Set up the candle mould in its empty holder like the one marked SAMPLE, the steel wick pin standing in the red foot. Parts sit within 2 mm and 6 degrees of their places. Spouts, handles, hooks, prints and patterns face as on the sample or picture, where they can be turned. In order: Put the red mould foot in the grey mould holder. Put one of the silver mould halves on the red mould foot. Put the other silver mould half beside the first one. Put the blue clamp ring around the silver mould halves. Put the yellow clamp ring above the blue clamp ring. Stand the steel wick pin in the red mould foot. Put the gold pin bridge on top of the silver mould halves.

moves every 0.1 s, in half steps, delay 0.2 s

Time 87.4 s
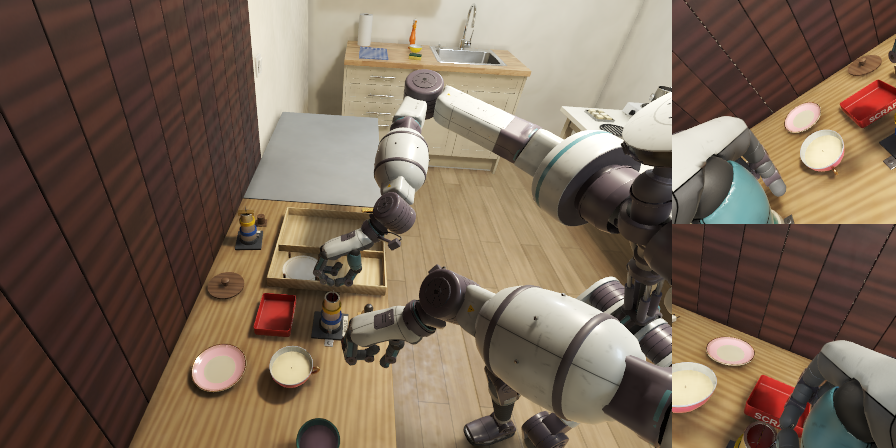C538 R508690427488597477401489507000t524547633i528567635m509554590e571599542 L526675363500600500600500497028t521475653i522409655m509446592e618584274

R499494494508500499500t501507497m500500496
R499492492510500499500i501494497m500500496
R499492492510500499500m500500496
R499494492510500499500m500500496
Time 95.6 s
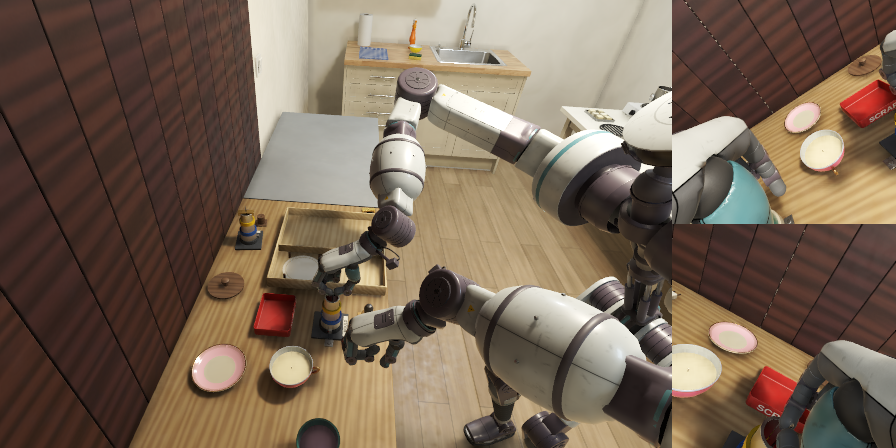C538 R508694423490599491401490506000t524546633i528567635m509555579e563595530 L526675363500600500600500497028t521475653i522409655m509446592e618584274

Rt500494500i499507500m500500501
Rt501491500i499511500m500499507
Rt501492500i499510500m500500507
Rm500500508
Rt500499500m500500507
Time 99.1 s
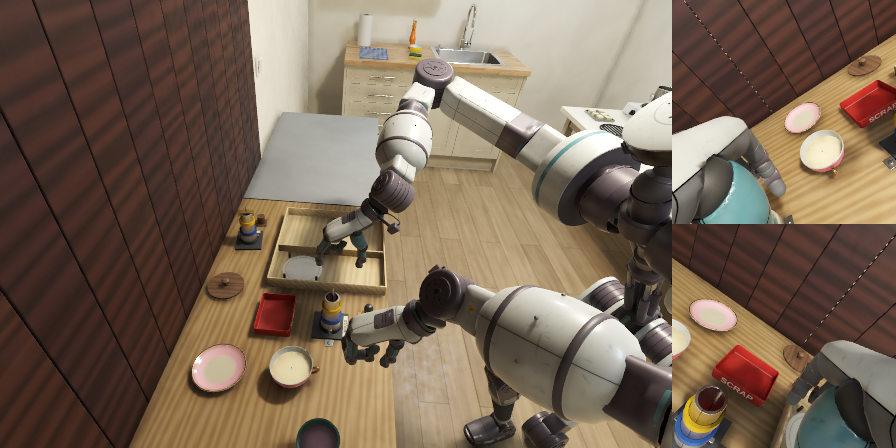C538 R514684449500600500400500501053t522509653i522611655m509554592e585596554 L526675363500600500600500496028t521475653i522409655m509446592e619584274

R527518606500496500500t500504500i500495500
R527518606t500503500i500497500
R527518606502496500500t501511499i501487499m500500498
R525518606t500501500i500499500m500500501e625606549
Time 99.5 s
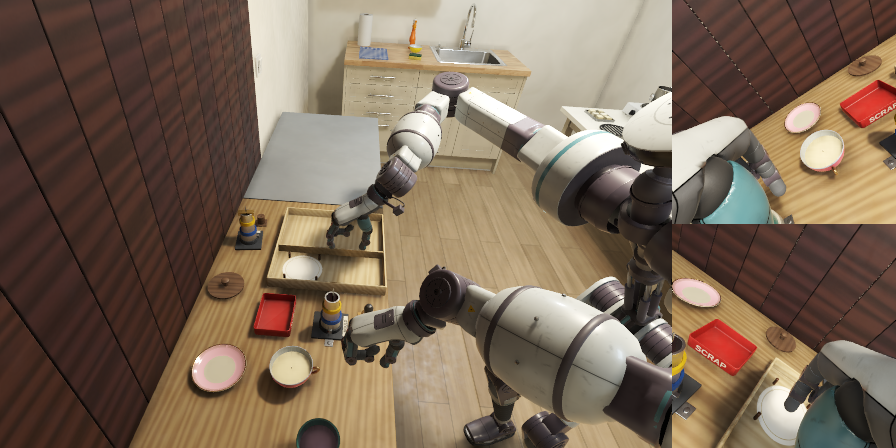C538 R520688471500600499400500498044t522514653i522602655m509554592e608614572 L526675363500600500600500496028t521475653i522409655m509446592e619584273

R527518606500496500500i499502500e623602532
R527518608
R527520608500498500500
R525518606502496500500
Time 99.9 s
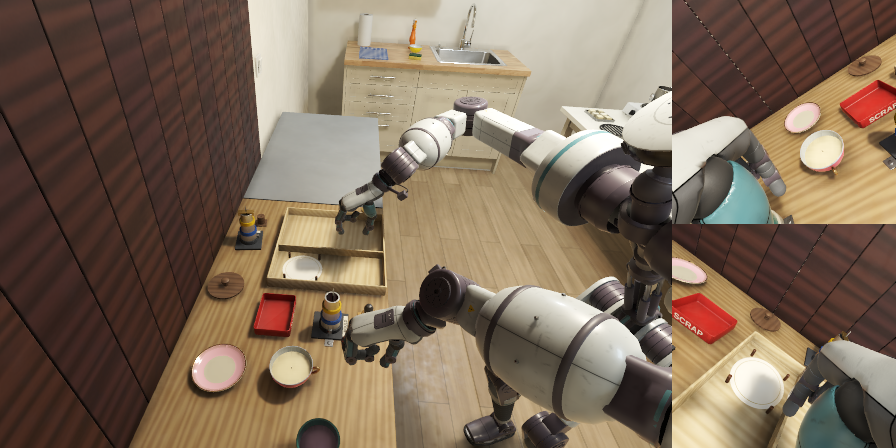C538 R526691493500600500400500496039t522517653i522599655m509554593e635635579 L526675363500600500600500496028t521475653i522409655m509446592e619584273

R527520604e600554499
R527520604502496498500
R527520604
R525520606500496500500
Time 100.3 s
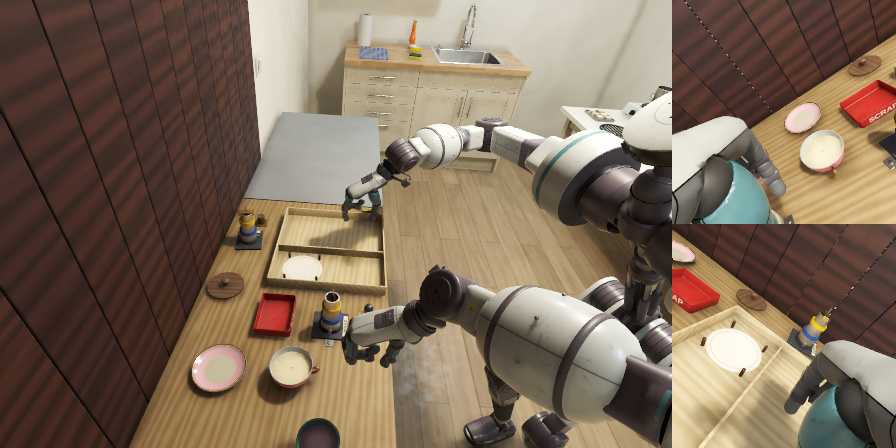C538 R531695515500600500400500493041t522516653i521600655m509554593e657648579 L526675363500600500600500496028t521475653i522409655m509446592e619584274

R525522606e573524490
R527522604500496500500e565514490
R527524604e555508491
R525524598502496500500e545512490
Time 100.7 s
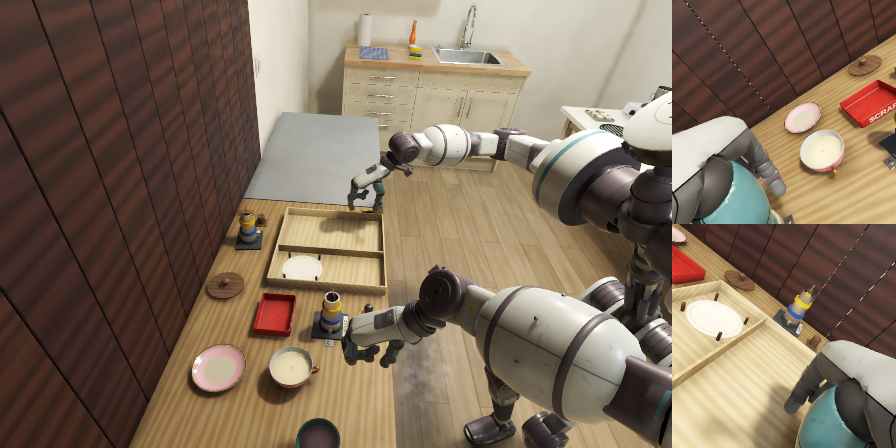C538 R537699537500600500400500491041t522516653i521600655m509554593e672654577 L526675363500600500600500496028t521475653i522409655m509446592e618584274

R521524586e535512491
R516520567500498500500e526506494
R512520547500498500500
R506514526
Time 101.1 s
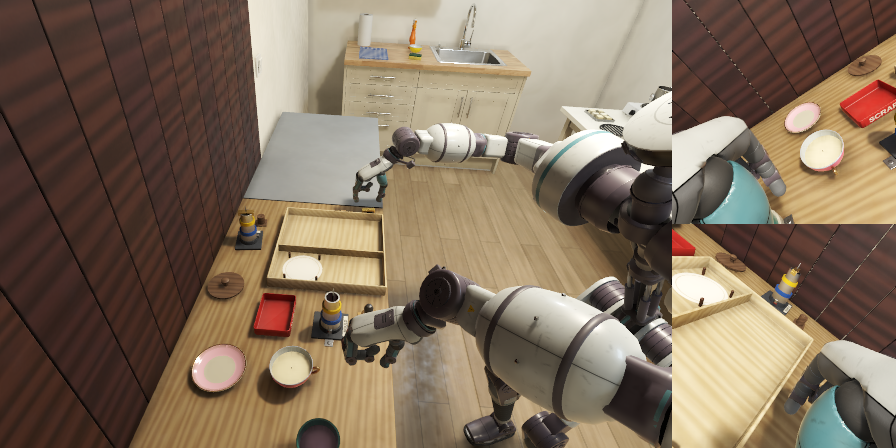C538 R542704557500600500401500488041t522516653i521600655m509554593e680656575 L526675363500600500600500497028t521475653i522409655m509446592e618584274

R503508510
hold
hold
R500502500
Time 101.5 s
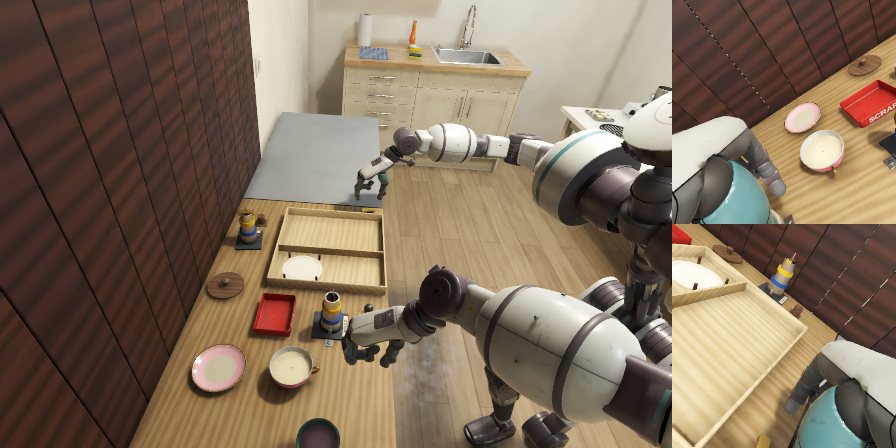C538 R543707562500600500401500487041t522516653i521600655m509554593e681657575 L526675363500600500600500497028t521475653i522409655m509446592e618584274

R500516500500498500500
R502532502
R502540502
R500540502
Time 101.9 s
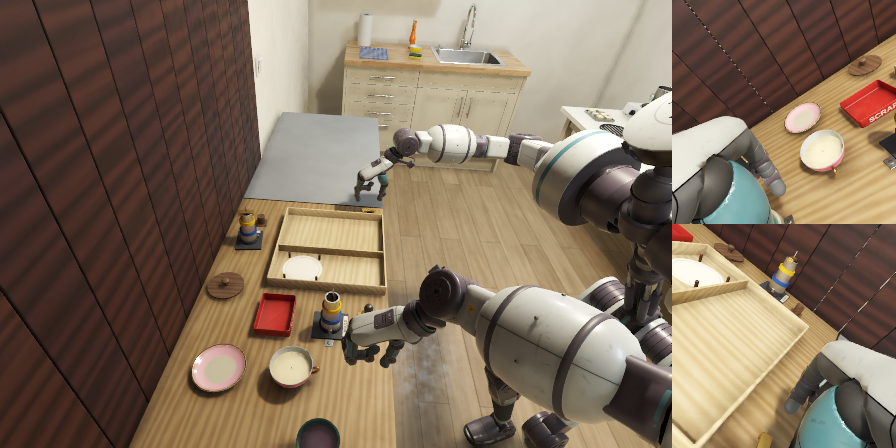C538 R543710562500600500401500486041t522516653i521600655m509554593e681657575 L526675363500600500600500497028t521475653i522409655m509446592e618584274

R500538502
R500534502
R500530500
R500526498
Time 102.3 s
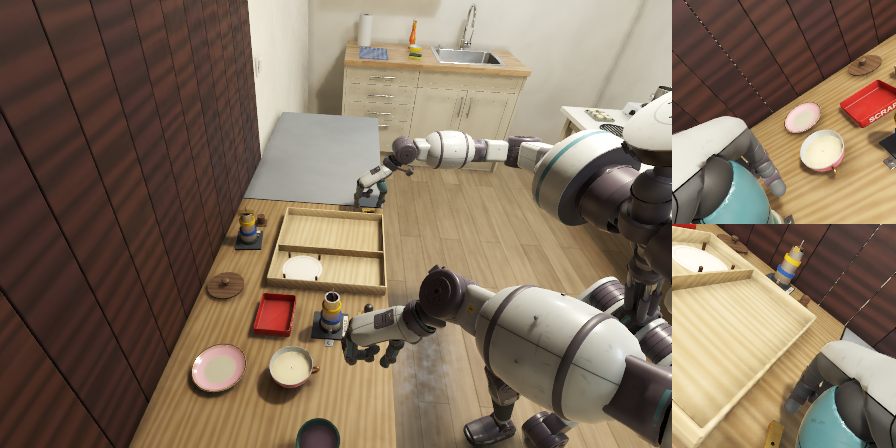C538 R543718562500600500401500486041t522516653i521600655m509554593e682659574 L526675363500600500600500497028t521475653i522409655m509446592e618584274

R502516500
hold
hold
hold
R500504502500498500500t500504500i500496500
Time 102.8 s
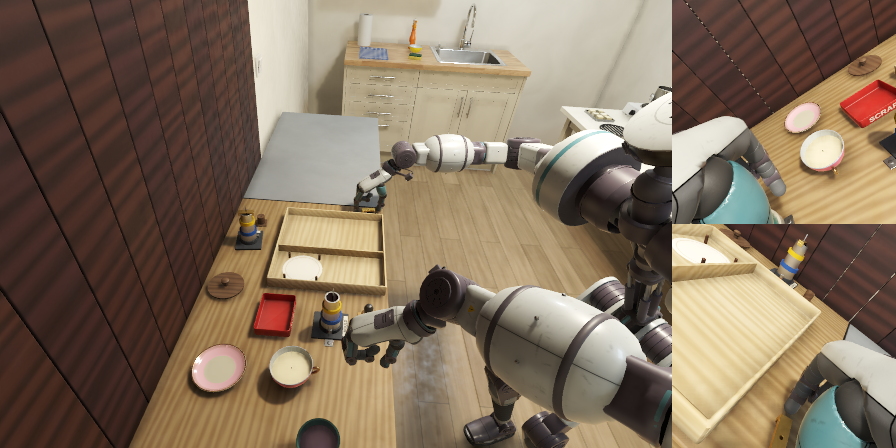C538 R543721562500600500401500486041t522516653i521600655m509554593e681660574 L526675362500600500600500497028t521475653i522409655m509446592e618584274

R500502500t500507500i501493500
Rt500510500i501490500
Rt500511500i501489500
R500502502t500504500i500496500m500500499
Rt500512498i501488498m500500496
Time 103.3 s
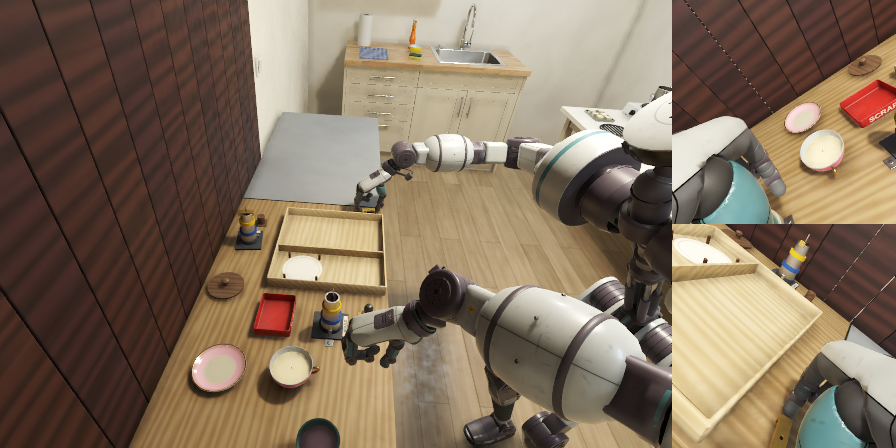C538 R543721562500600500401500485031t522522653i522593655m509554593e681660574 L526675363500600500600500496028t521475653i522409655m509446592e618584274

Rt502521496i503480496
Rt501523495i503478495m500500496
Rt502524495i504476495m500500496
Rt502524495m500500496
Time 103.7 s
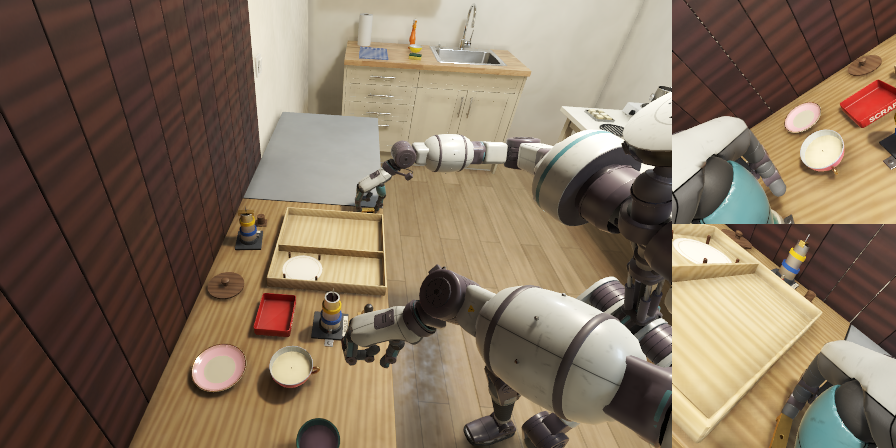C538 R543721562500600500401500485028t522524653i522591655m509554590e681660574 L526675363500600500600500497028t521475653i522409655m509446592e618584274

Rm500500496
Ri503476494m500500496
R500498500
R502478500m500500496
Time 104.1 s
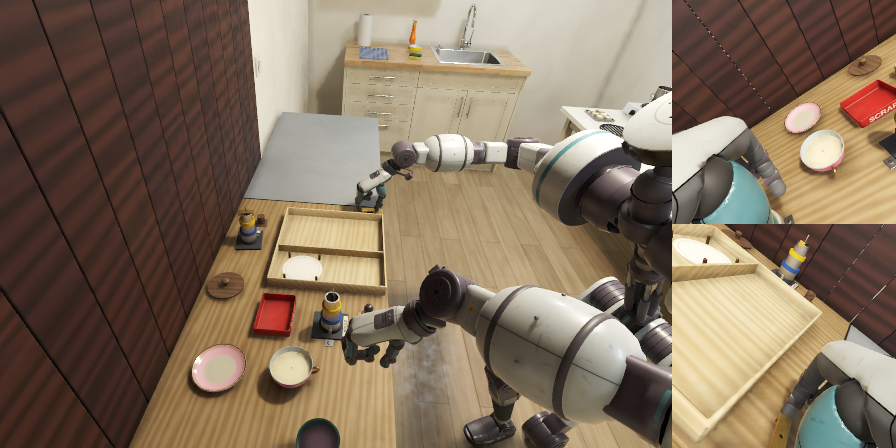C538 R543721562500600500401500485028t522524653i523590655m509555585e681660574 L526675363500600500600500497028t521475653i522409655m509446592e618584274

R500452496500498500500e501484506
R491434471500486500500e487476511
R483432441500474500500t502525495m500501498e471474515
R477440418502470500500
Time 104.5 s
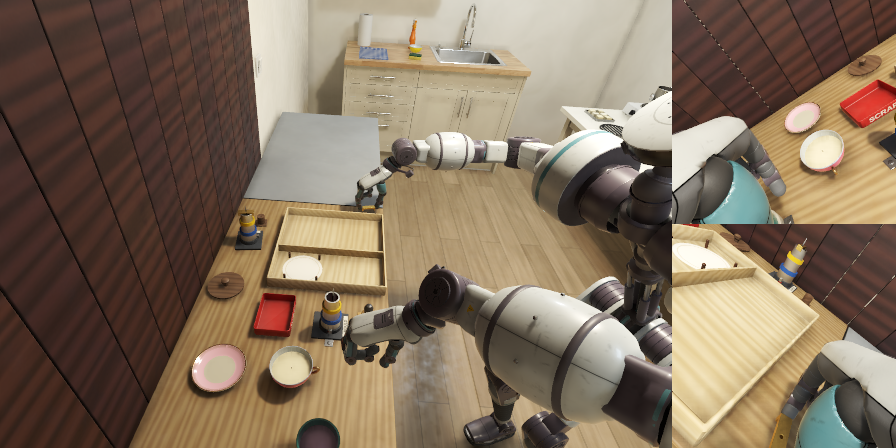C538 R543714561500600500401500484028t522524653i522590655m509555580e681657575 L526675363500600500600500496028t521475653i522409655m509446592e618584274

R474450404500470500500
R471456398500472500500
R471460398500472498500
R471462396500472498500e429466514
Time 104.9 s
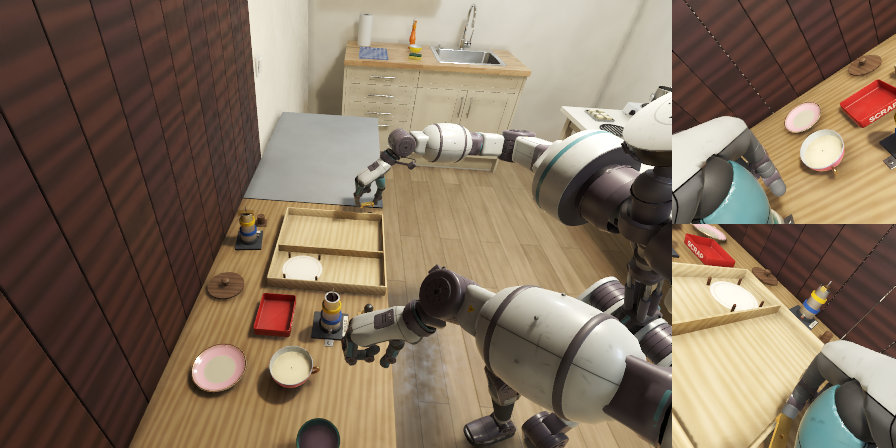C538 R538703544499600500407500464028t522524653i522590655m509556579e671653578 L526675363500600500600500497028t521475653i522409655m509446592e618584274

R469464396498472500500e427462512
R471466394498474500500e422460509
R471468394498474500500
R471468394498474500500
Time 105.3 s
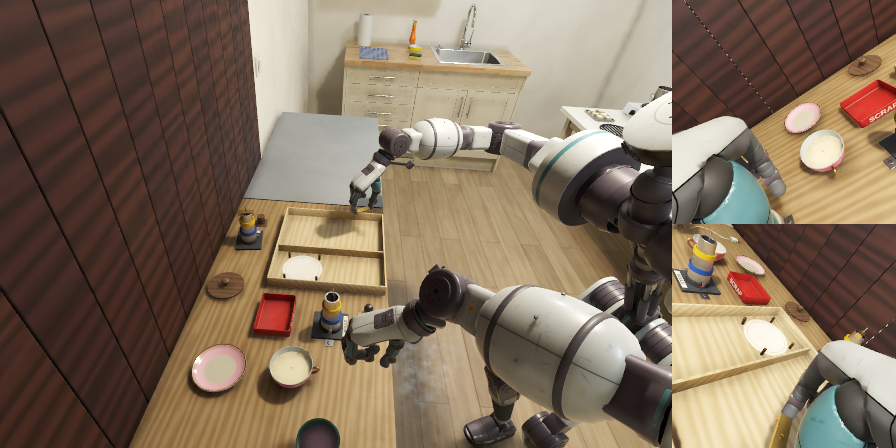C538 R532695522500600501416500446028t522524653i522590655m509556579e655645580 L526675363500600500600500497028t521475653i522409655m509446592e618584274

R471470396498474500500
R471472394500474500500
R471472394500474500500
R471474392498474500500
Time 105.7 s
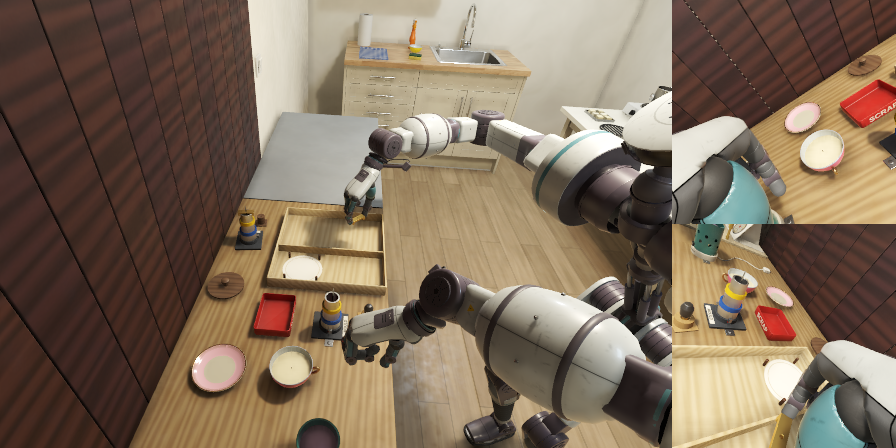C538 R526689500500600500428500431028t522524653i522590655m509556579e636634580 L526675363500600500600500497028t521475653i522409655m509446592e618584274

R469474392498474500500
R469476392498474500500
R469476394498474502500
R471478392498474502500e399426446
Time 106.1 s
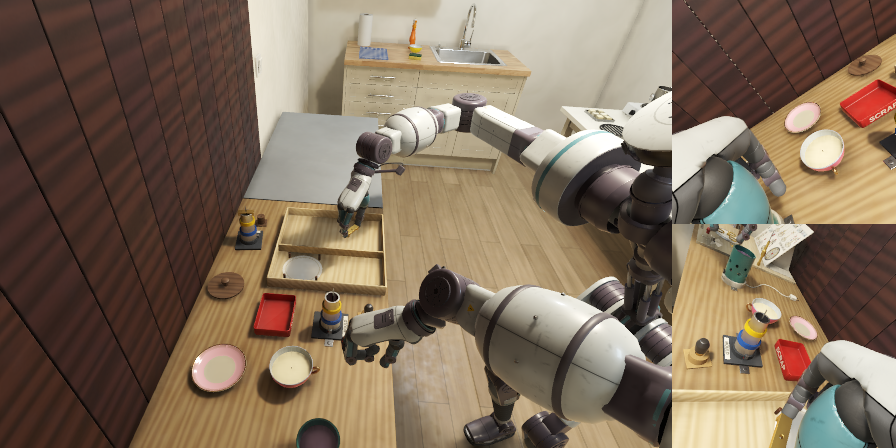C538 R520683478501600501442501418028t522524653i522590655m509556579e613617574 L526675363500600500600500497028t521475653i522409655m509446592e618584274

R471482392500474500500e398436438
R470484390500472500500e402440432
R468486390498472500500
R469490392498470500500
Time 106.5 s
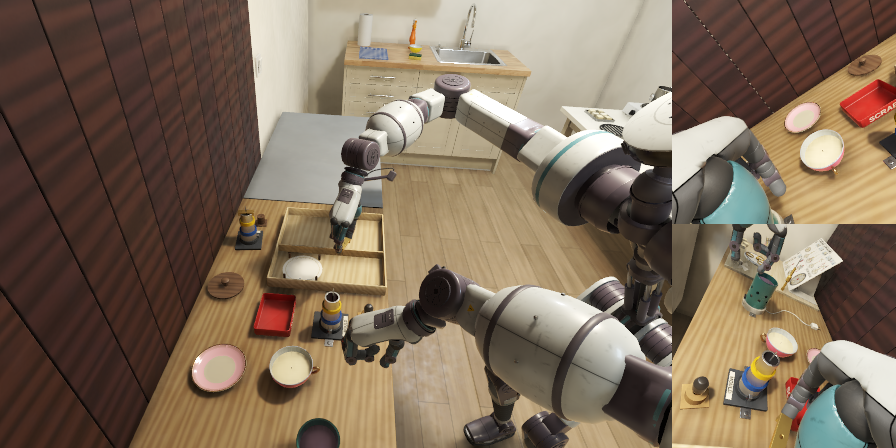C538 R514679455500600501459501409028t522524653i522590655m509556579e592603561 L526675363500600500600500497028t521475653i522409655m509446592e618583274

R469494392498470500500
R473504402500470500500
R479514418500472502500
R485520445498478502500
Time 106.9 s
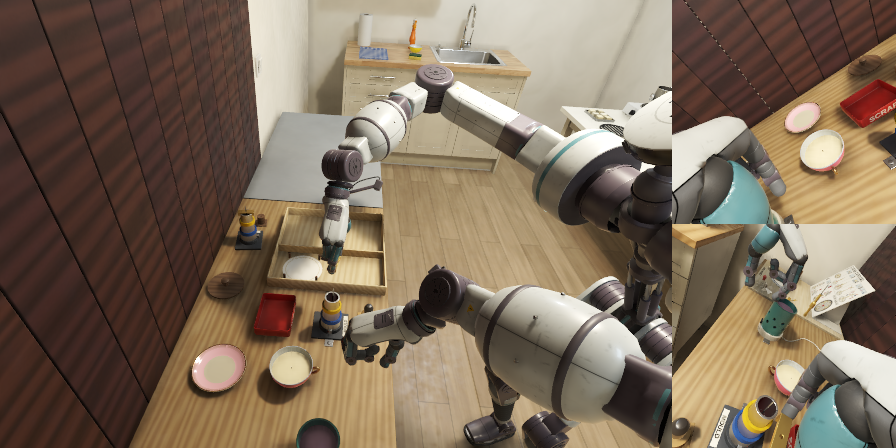C538 R507678432501600500480500402028t522524653i522590655m509556579e573595543 L526675363500600500600500497028t521475653i522409655m509446592e618583274

R491522471498486500500
R497514490498492500500
hold
hold
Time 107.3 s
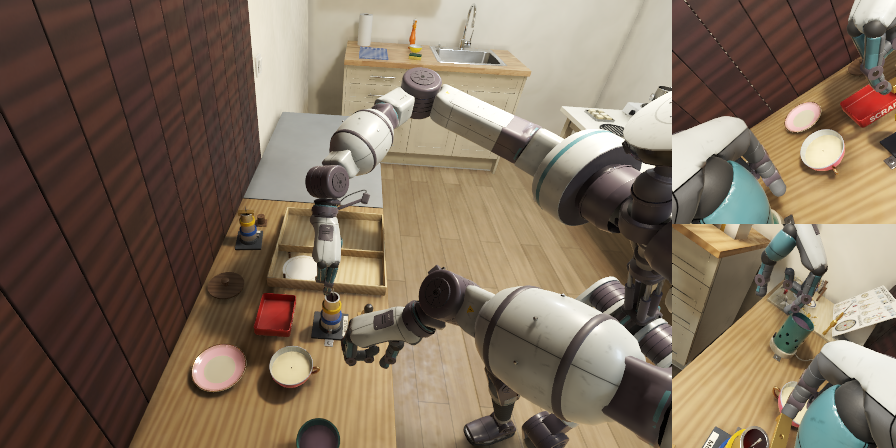C538 R504681422500600500493500400028t522524653i522590655m509556579e567596536 L525675362500600500600500497028t521475653i522409655m509446592e618584274

hold
R508504501
R516508505500502500500
R521510508
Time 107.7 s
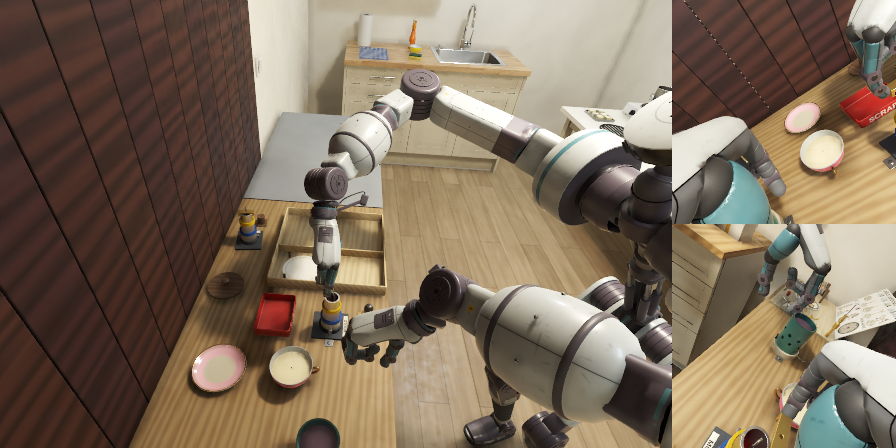C538 R504682422500600500495500400028t522524653i522590655m509556579e566597536 L526675363500600500600500497028t521475653i522409655m509446592e618584274

R517508509
R512506503
hold
hold
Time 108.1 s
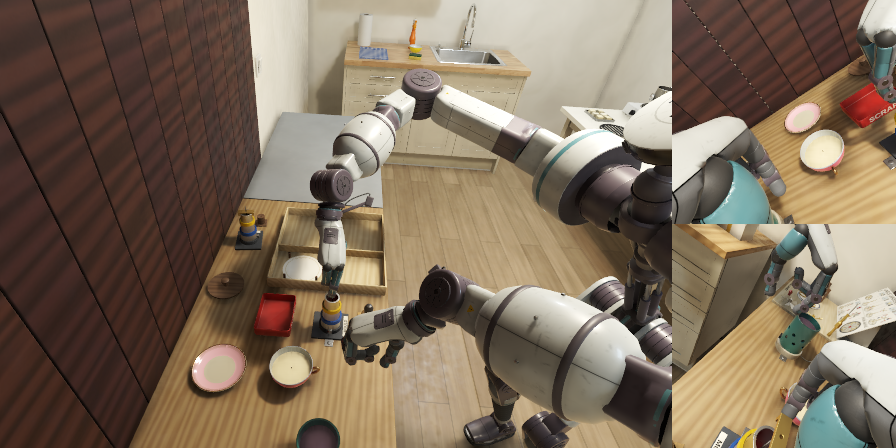C538 R508684423500600500494500400028t522524653i522590655m509556579e568597538 L526675363500600500600500496028t521475653i522409655m509446592e618584274

R498500500
hold
hold
R500502500
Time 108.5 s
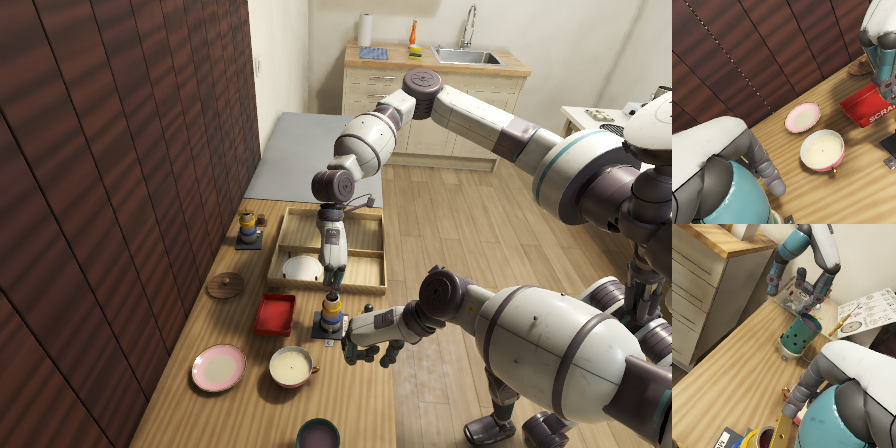C538 R508684423500600500494500400028t522524653i522590655m509556579e568597538 L526675363500600500600500497028t521475653i522409655m509446592e618584274

R498506496
R496508494
R496508494
R498510496
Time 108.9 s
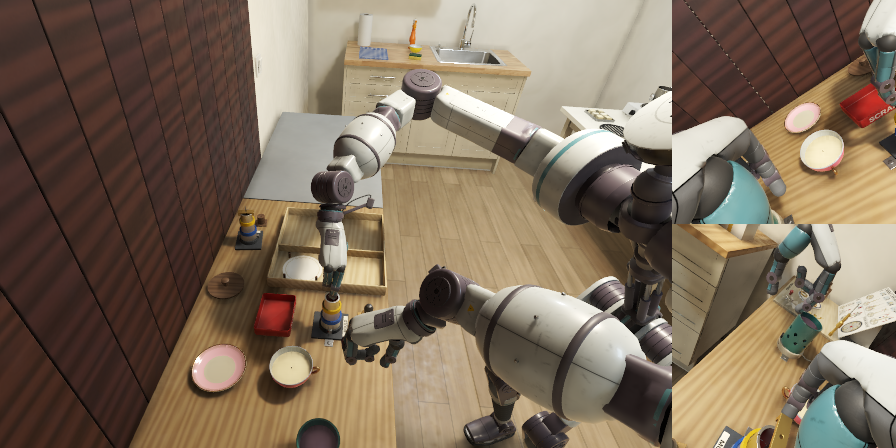C538 R508685423500600500494500400028t522524653i522590655m509556579e567598537 L526675363500600500600500497028t521475653i522409655m509446592e618584274

R500510496
R500510496
R500510496
R500510496
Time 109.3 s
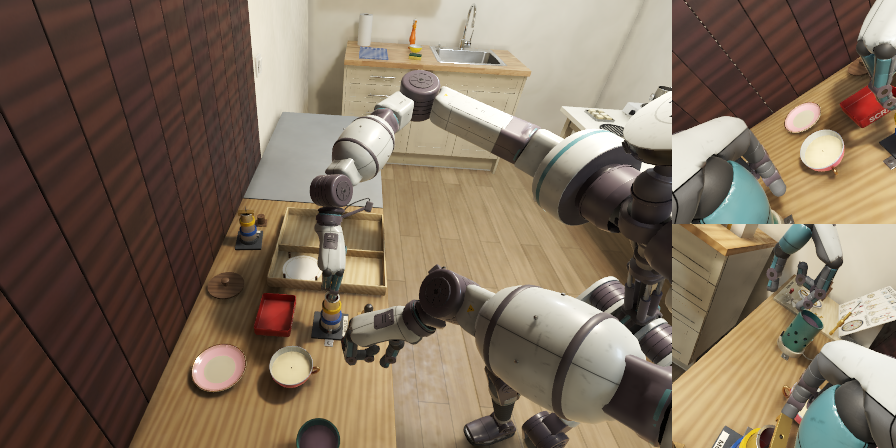C538 R508687422500600500494500400028t522524653i522590655m509556579e567598536 L526675363500600500600500497028t521475653i522409655m509446592e618584274

R500510498
R500510498
R500510500
R500510500
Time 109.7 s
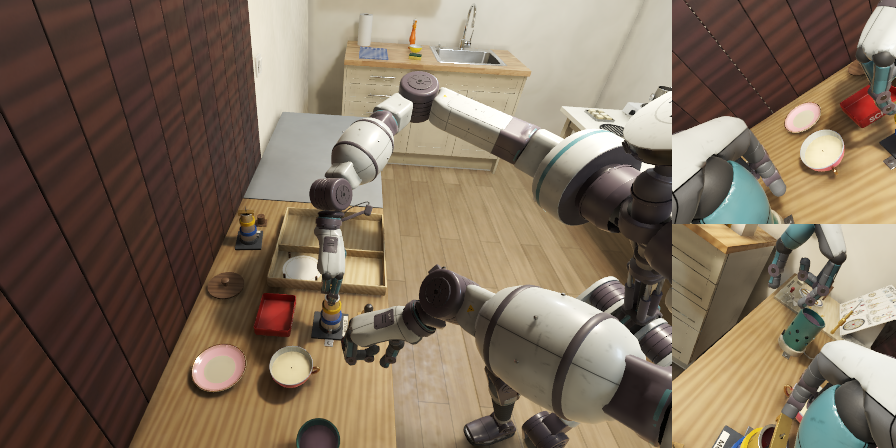C538 R508689421500600500494500400028t522524653i522590655m509556579e566599535 L526675363500600500600500497028t521475653i522409655m509446592e618584274

R500512500
R500512500
R500510500
R500508500
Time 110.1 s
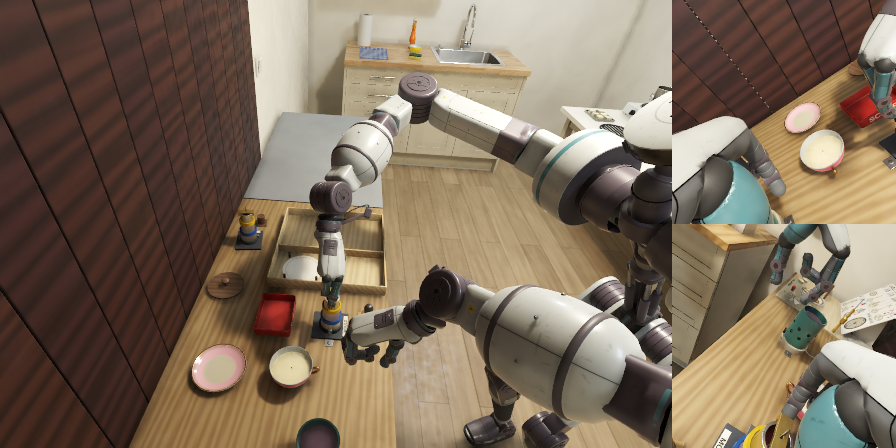C538 R508692421500600500494500400028t522524653i522590655m509556579e565600535 L526675363500600500600500497028t521475653i522409655m509446592e618584274

R500500500
hold
hold
hold
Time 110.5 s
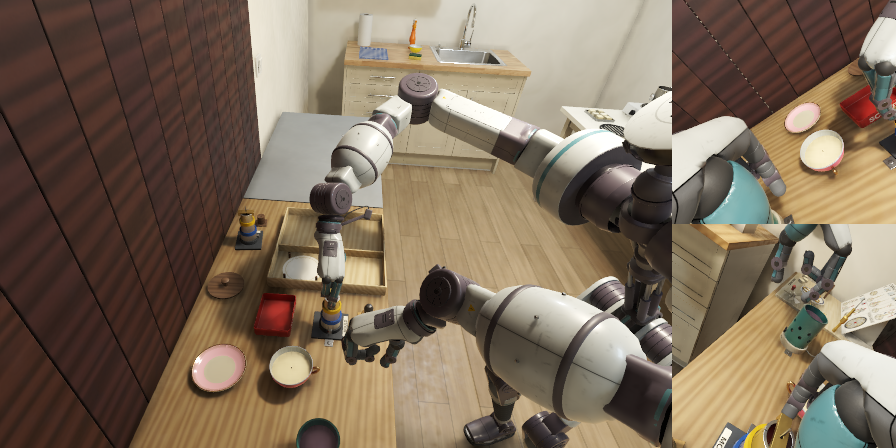C538 R507692421500600500494500400028t522524653i522590655m509556579e565600535 L526675363500600500600500497028t521475653i522409655m509446592e618584274

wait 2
Rt503522495i503479495
Rt501510499i501491499
Rt499500500i500500501
Rt499499500i500501500
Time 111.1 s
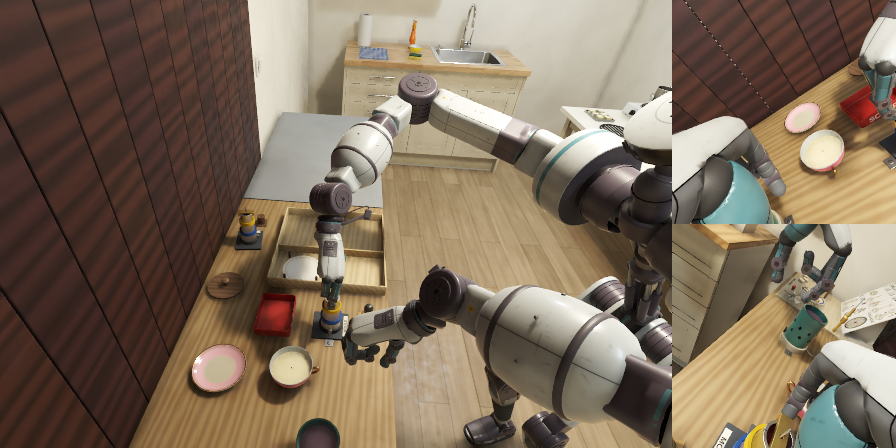C538 R507692421500600500494500400028t522524653i522590655m509556579e565600535 L526675363500600500600500497028t521475653i522409655m509446592e618584274

hold
Rt500499500i500500499
Rt500498500i500501500
Rt501495500i500505500m500499502
Rt500494500i499507500m500499507
Rt500497500i500505500m500500507
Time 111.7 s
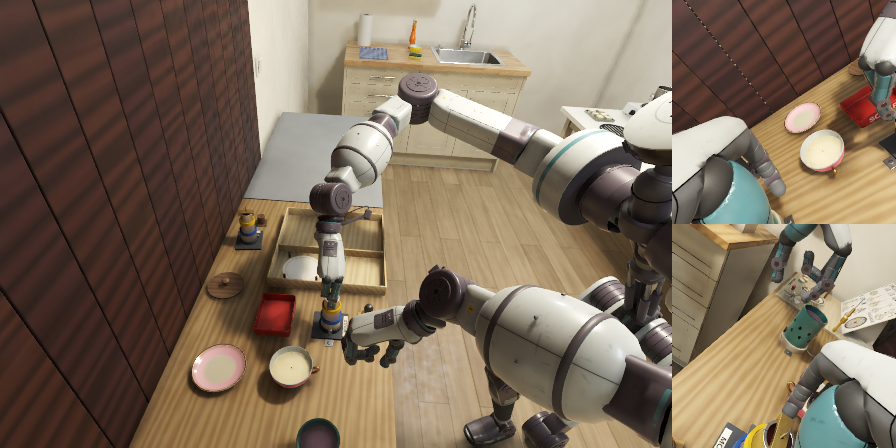C538 R507692421500600500494500400033t521521653i522593655m509556579e565600535 L526675363500600500600500497028t521475653i522409655m509446592e618584274

Ri500502500m500500508
R500484500t500501500m500500507
R502464500i500499500m500499506
R506440501500502500500
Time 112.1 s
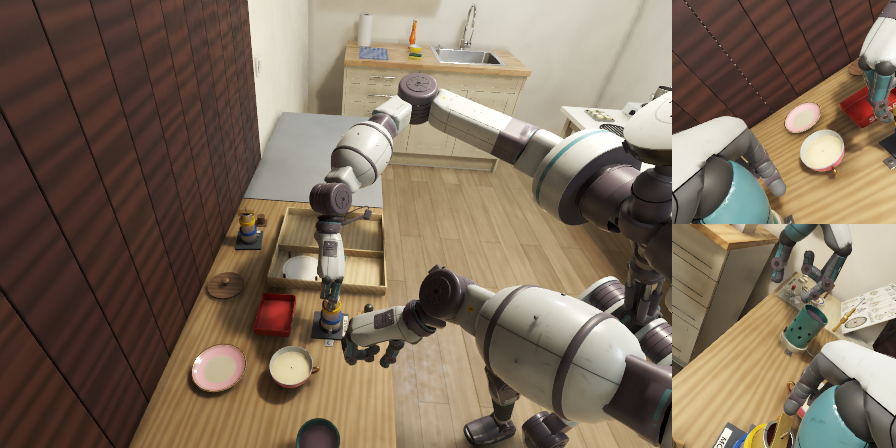C538 R507692421500600500494500400039t521517653i522599655m509555588e565599535 L526675363500600500600500497028t521475653i522409655m509446592e618584274

R512426505500506500500
R529422512500512500500
R550426518500520500500
R560438521500524500500
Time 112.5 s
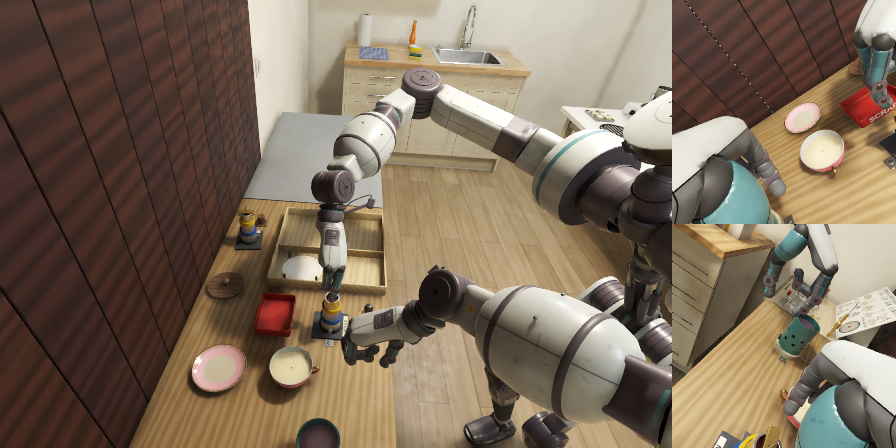C538 R509679422500600500491500400038t521518653i522598655m509554592e570593539 L526675363500600500600500496028t521475653i522409655m509446592e618584274

R558450519500524500500
R548466516500518498500
R533478511500514498500
R516488505
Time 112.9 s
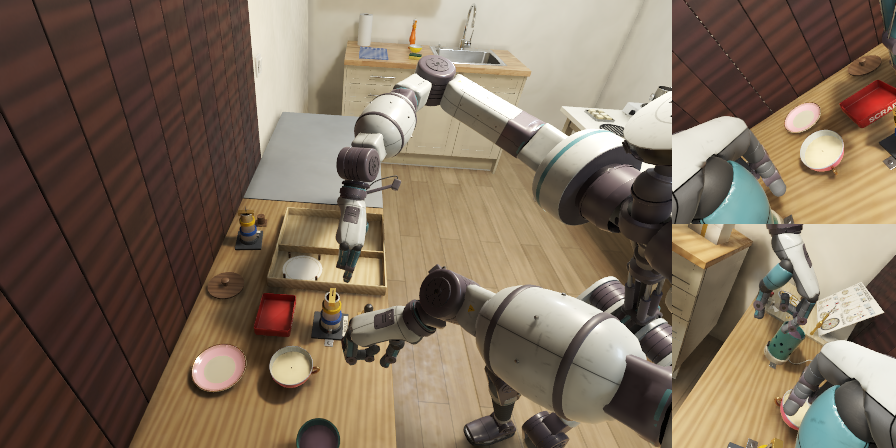C538 R521667426499600500475499403038t521518653i522598655m509554592e581588548 L526675363500600500600500496028t521475653i522409655m509446592e618584274

hold
R500500500
hold
hold
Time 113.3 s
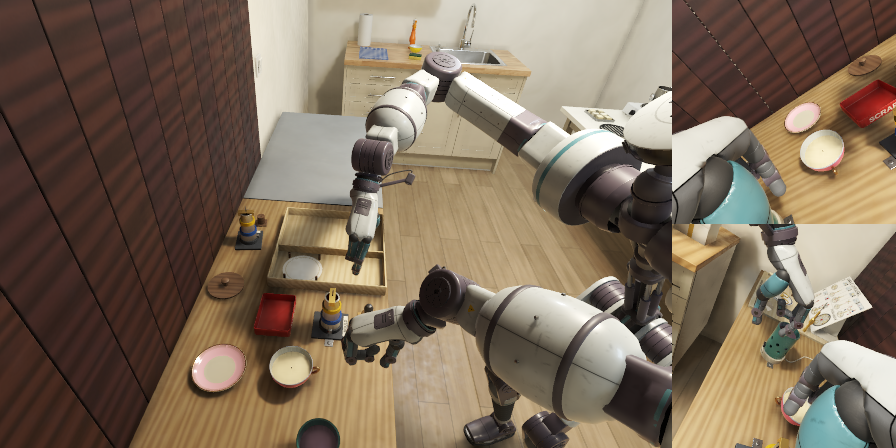C538 R524665427500600500470500404038t521518653i522598655m509554592e583588550 L526675363500600500600500497028t521475653i522409655m509446592e618584274

hold
hold
hold
hold
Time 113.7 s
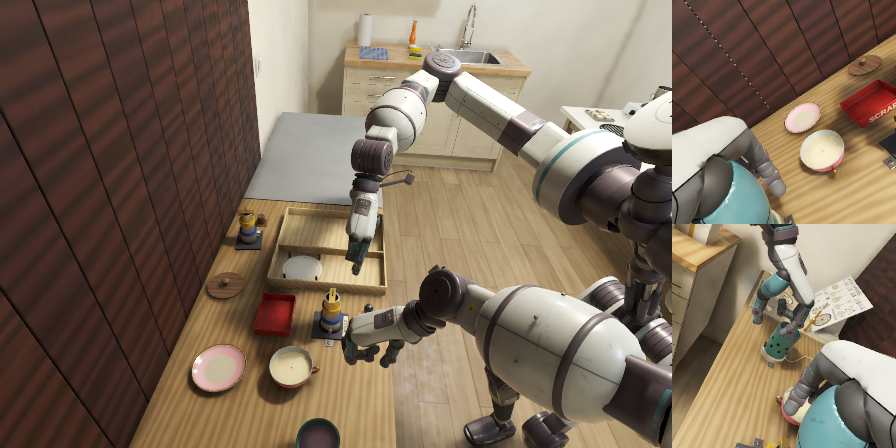C538 R524665427500600500471500404038t521518653i522598655m509554592e583588550 L526675363500600500600500497028t521475653i522409655m509446592e618584274

hold
hold
hold
hold
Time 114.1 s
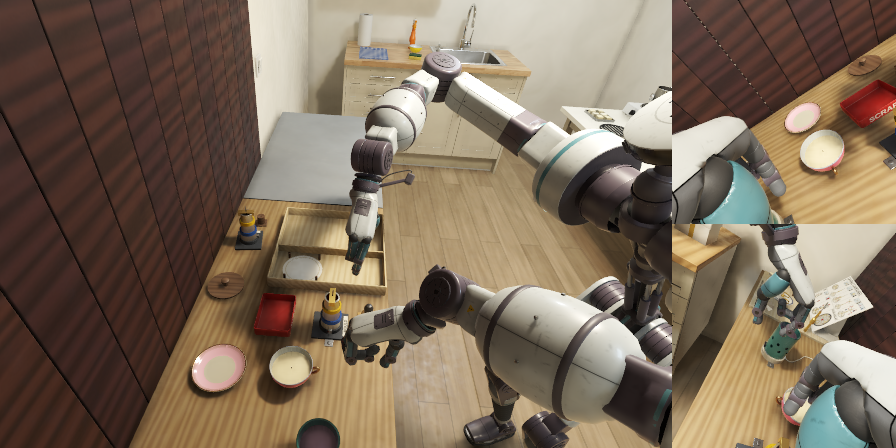C538 R524665427500600500471500404038t521518653i522598655m509554592e582588550 L526675363500600500600500497028t521475653i522409655m509446592e618584274

done
